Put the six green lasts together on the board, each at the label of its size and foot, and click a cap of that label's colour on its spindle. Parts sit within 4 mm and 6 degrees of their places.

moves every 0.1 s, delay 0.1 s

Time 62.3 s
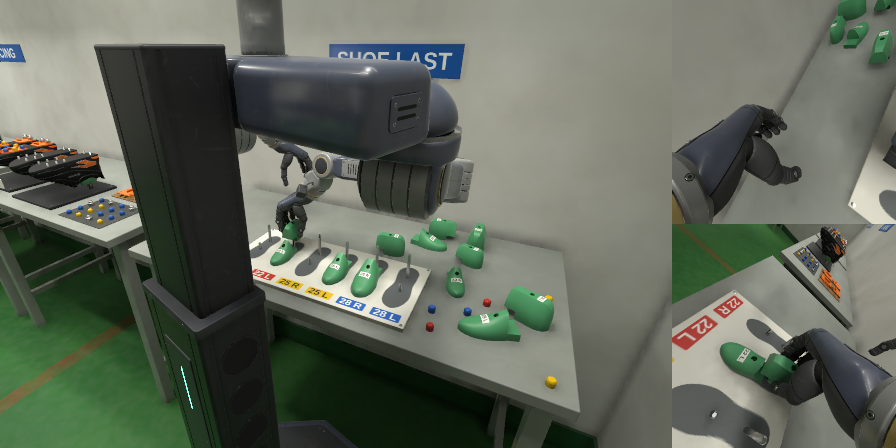C527 R468615477500600500409500541031t515523624i521568626m504569626r487566621l472565609e557558425 L468593524500600500412500452064t515492624i521413626m504414625r488413622l472411609e382556470

R500504499
R500505499
R500505498
R500504498
R500504499e499499501
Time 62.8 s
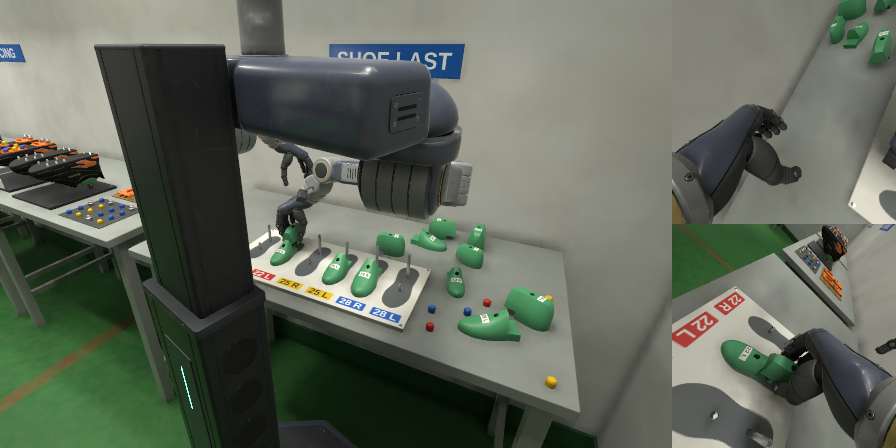C527 R468619477500600500409500541031t515523624i521568626m504569626r487566621l472565609e556559425 L468593524500600500412500452064t515492624i521413626m504414625r488413622l472411609e382556470

R500505499
R500505499
R500504498
R500504498
R500505499
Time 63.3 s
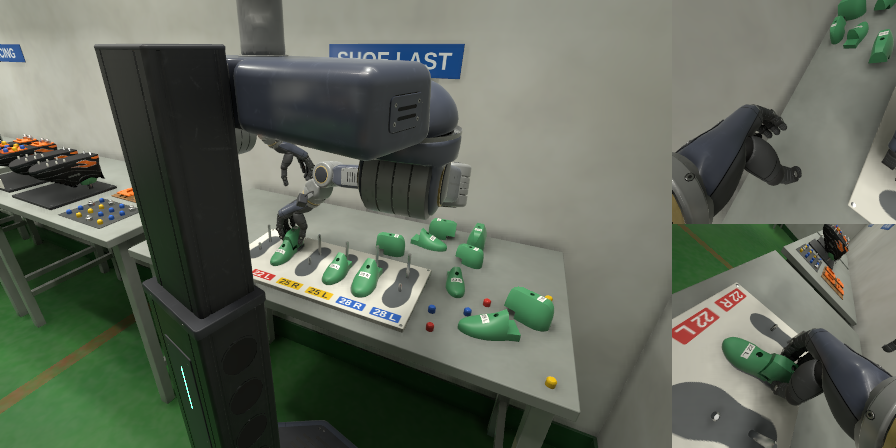C527 R468622477500600500409500541031t515523624i521568626m504569626r487566621l472565609e556560425 L468593524500600500412500452064t515492624i521413626m504414625r488413622l472411609e382556470

R500505499
R500504499
hold
hold
hold
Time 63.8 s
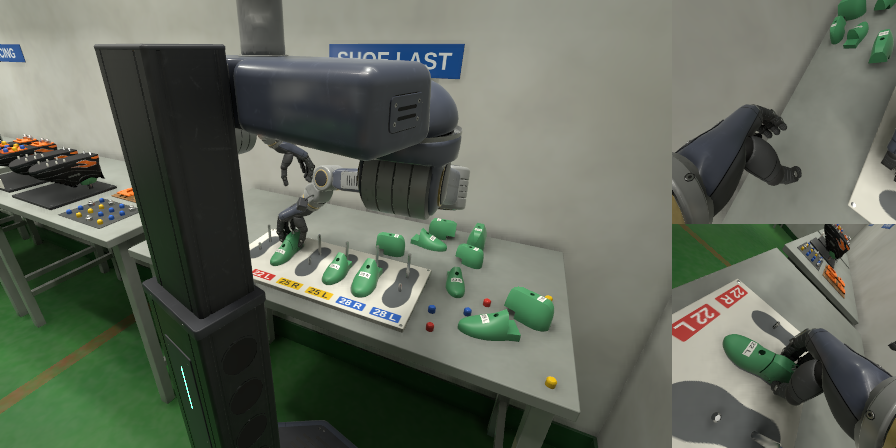C527 R468624477500600500409500541031t515523624i521568626m504569626r487566621l472565609e556562424 L468593524500600500412500452064t515492624i521413626m504414625r488413622l472411609e382556470

Rt500518496i500490498m501494499r500498499 Lt500497500i500501500m500501500r500504500l500503500
Rt501500500i500499500m500499500r500499500 Lt500487500i500506500m500504500
R500498499t500499500i500501500m500501500r500501500l500502500 Lt500496500i500501500m500501500r500503500
R500496498t500498500i500503500m500503500r500503500l500503500 Lt501486499i500508500m500505500
R500489498t499498500i500504500m500504500r500505500l500505500 Lt500505500i500500499m500501500
R501479499t500494499i500508499m500508499r500510500l500512500 Li500499500
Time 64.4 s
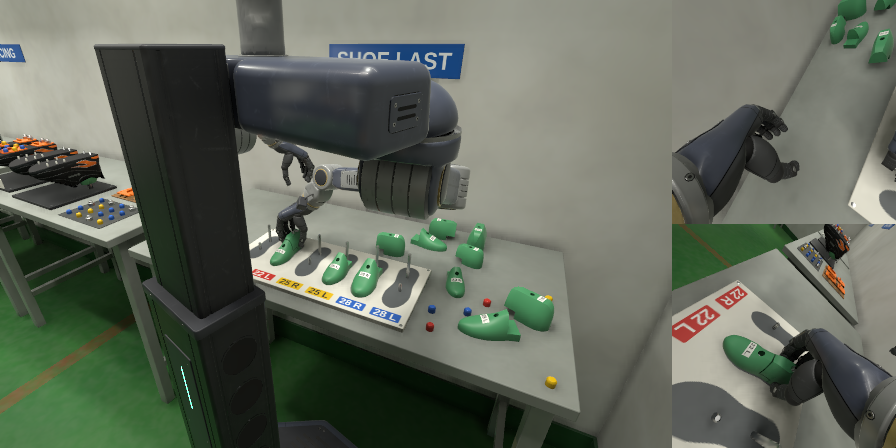C527 R468623477500600500409500541036t515520624i521571626m504572626r487568621l472567609e556561424 L468593524500600500412500452048t516481624i521419626m504417625r488416622l472414609e382556470

R501467499t500494500r500510500l500513500e504481505 Li500497500
R502459497t500499500i500503500m500502500r500504500l500508500e507476504 L502499498
R513459491500504500500t500493500i500508500m500507500r500509500l500510500 L513500496500498500500
R526465483500509500500 L527501492500497500500
R540477476500512500500 L543502488500494500500
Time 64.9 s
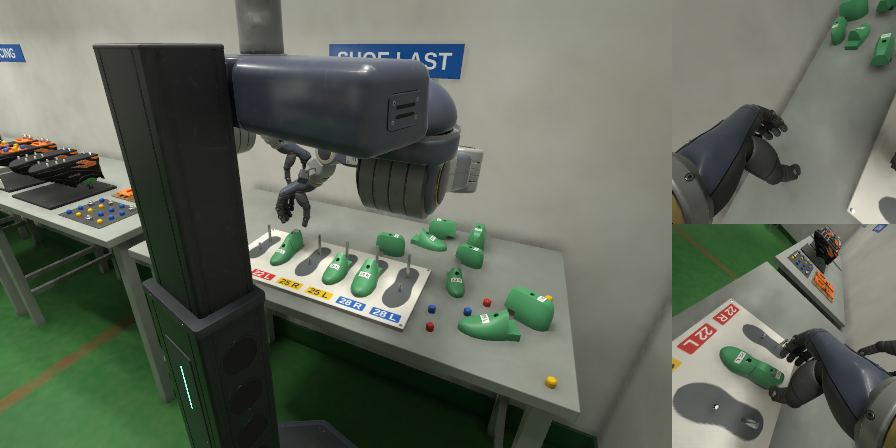C527 R470606476500600500410500543049t515515624i521579625m504579626r487579622l472581609e561552425 L470593524500600500413500451057t515489625i521417625m504417625r488416622l472414609e383556471

R549487471500515500500e542491464 L556503486500491500500
R552494469500516500500e541490458 L561503485501490500500
R551497469499516500500 L561503485501490500500
R551498469499517500500 L560503485500489500500e557500537
R551498468500517499500 L560503485500489500500e563500532
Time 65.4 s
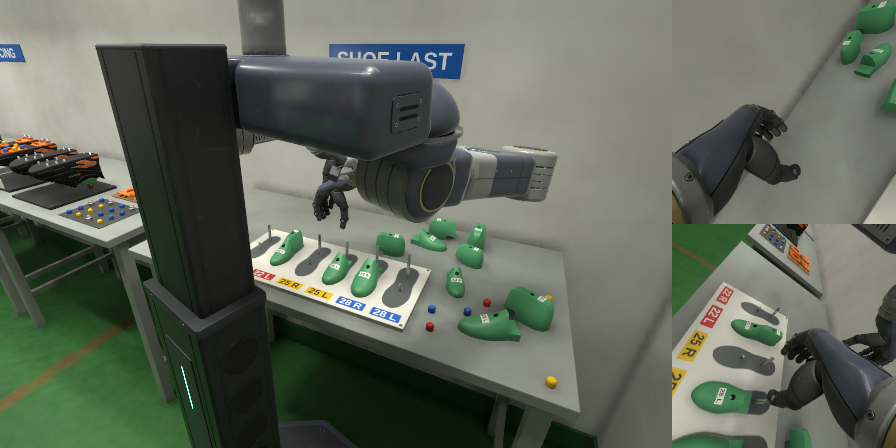C527 R497599462500600501425499566061t515509624i521584625m504584625r487585622l472587609e583547404 L500595518500600500421500438057t515489625i521417625m504417625r488416622l472414609e402556491

R551498468500516499500 L561503484501490500500e567501525
R551497469499516500500 L561503484500490499500e570500517
R552497469499516500500 L561503484500490499500e571499510
R552498468499517500500 L561504484501490500500e572498503
R551498469499517500500 L561504484501490500500e572496495
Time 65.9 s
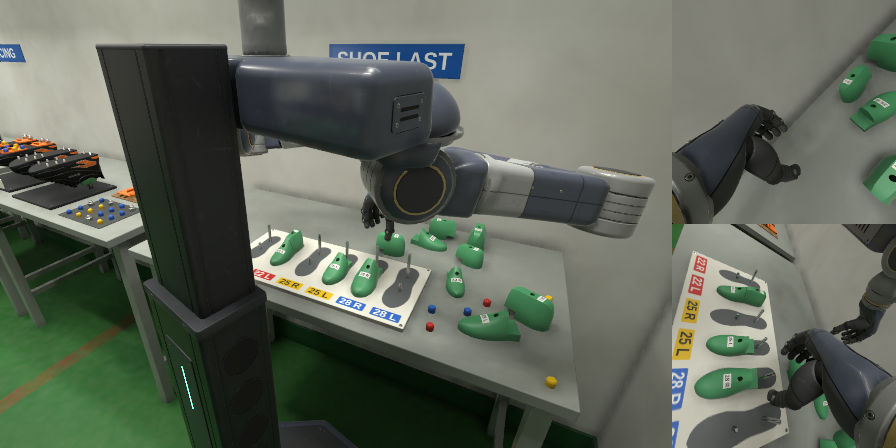C527 R528597444500600501452499588061t515509624i521585625m504584625r487585622l472587609e596546370 L537598511500600500436499423057t515489625i521417625m504417625r488416622l472414609e438556504

R551497469500516499500 L560503484500490499500e569495488
R551497469500516499500 L560503485500490499500e567494481
R551498469499517500500 L560504485501490499500e567494473
R551498470499517500500 L558509485501491500500e563495466
R551498470500516500500 L553513487500491499500e558496461
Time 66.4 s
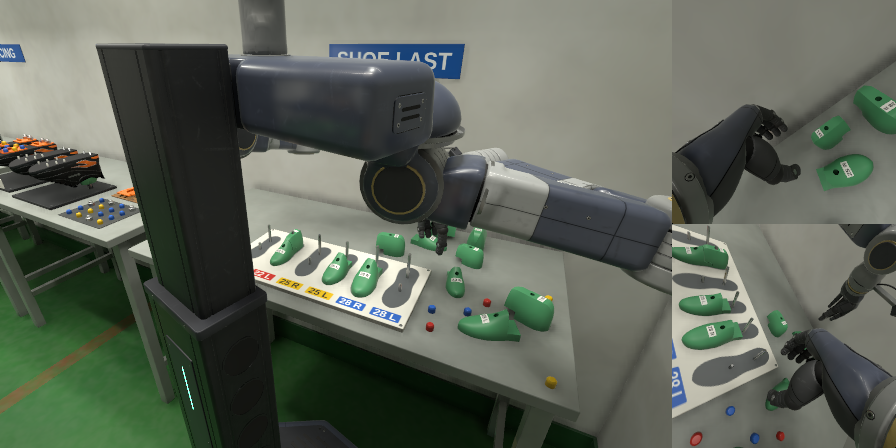C527 R557596428500600500482500598061t515509624i521585625m504584625r487585622l472587609e590543332 L570601504499600500453500412057t515489625i521417625m504417625r488416622l472414609e476553497

R551497470500516499500 L539516491500494499500
R551497470499517499500 L523518494501497499500
R549497471499517500500e478496476 L510516498
R549497471500516500500e480494480 L502510501
R550497471500516499500 L499505501
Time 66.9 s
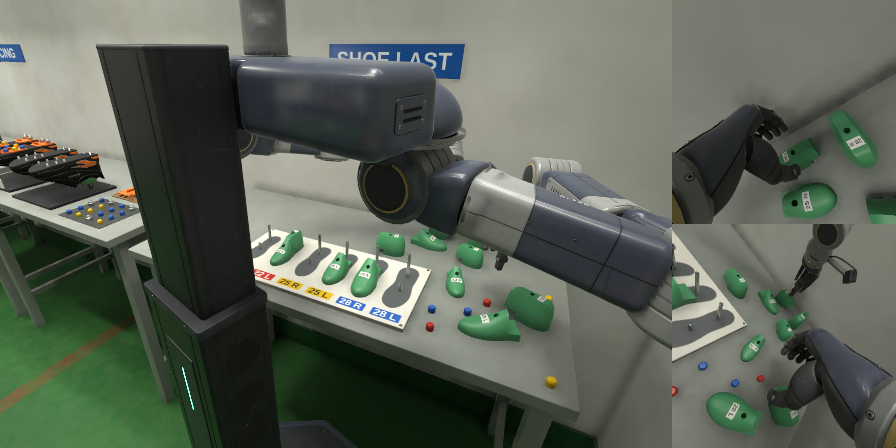C527 R586595412499600500514500599061t515509624i521585625m504584625r487585622l472587609e575541310 L586609500500600500460500408057t515489625i521417625m504417625r488416622l472414609e496553482

R549497471499516499500
R540497476499513500500
R529498482500508500500e497499498
R517498489500504499500
R509498494500502499500
